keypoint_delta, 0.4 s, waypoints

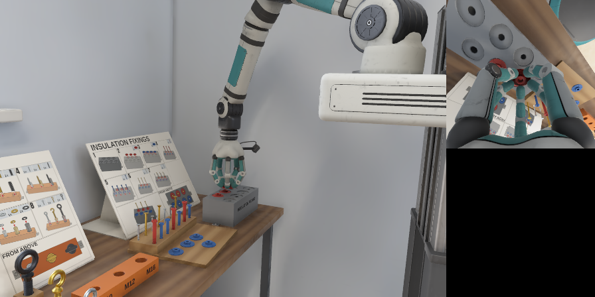R 24 309 1225, 0 100 -1, -61 -1 -79, 25, tips 0 -20 145, 21 -7 146, 13 17 145, -12 16 145, -20 -7 146. Base. Camera 432, 0 15 99, 100 -3 0

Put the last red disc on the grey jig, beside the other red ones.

R517502586492499489510500512t500503498i494502497m496495497r504495497l506502497 B500500500
